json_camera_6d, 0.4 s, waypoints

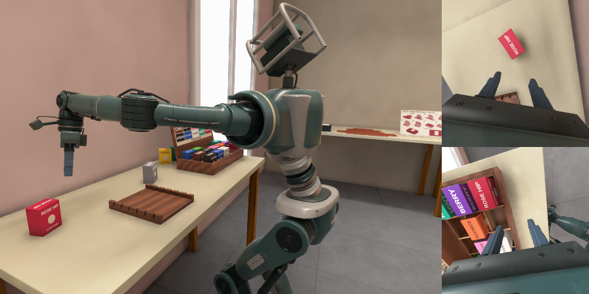R 108 -59 1426, -2 97 23, 90 11 -42, 51. L -467 72 749, -7 100 4, -55 -7 83, 59. Base. Camera 405, 2 -98 -22
{"right": {"position": [0.108, -0.059, 1.426], "rotation": [0.433, -0.197, 0.880, 0.901, 0.115, -0.418], "gripper": 0.051}, "left": {"position": [-0.467, 0.072, 0.749], "rotation": [-0.833, -0.040, -0.552, -0.549, -0.071, 0.833], "gripper": 0.059}, "base": [0.000, 0.000, 0.000]}

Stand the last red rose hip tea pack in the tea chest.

{"right": {"position": [0.108, -0.059, 1.426], "rotation": [0.433, -0.197, 0.880, 0.901, 0.115, -0.418], "gripper": 0.051}, "left": {"position": [-0.499, 0.091, 0.711], "rotation": [-0.500, -0.035, -0.865, -0.863, -0.065, 0.501], "gripper": 0.059}, "base": [0.000, 0.000, 0.000]}
